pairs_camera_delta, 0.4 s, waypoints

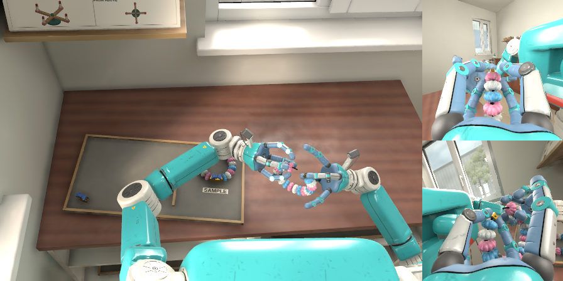R 250 93 991, -87 -11 -48, -49 15 86, 6, tips 0 -9 123, 76 0 122, 0 10 123, -76 0 122. L 203 66 1002, 80 25 -55, -57 4 -82, 34, tips 0 24 123, 23 0 123, 0 -23 123, -23 0 123. Base. Camera 1080, 4 -57 -82

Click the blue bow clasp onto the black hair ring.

R: position x=+0 y=+0 z=+0 grip=-6 thumb thumb_x=+0 thumb_y=+6 thumb_z=-3 index index_x=-1 index_y=+0 index_z=+0 middle middle_x=+0 middle_y=-11 middle_z=-6 ring ring_x=+1 ring_y=+0 ring_z=+0 | L: position x=-61 y=-32 z=-6 rotation rx=+5.1 ry=-16.1 rz=+6.5 grip=+10 thumb thumb_x=+0 thumb_y=+5 thumb_z=+0 index index_x=+6 index_y=+0 index_z=+0 middle middle_x=+0 middle_y=-5 middle_z=+0 ring ring_x=-6 ring_y=+0 ring_z=+0 | base forward=+0 left=+0 turn_left=+0.0
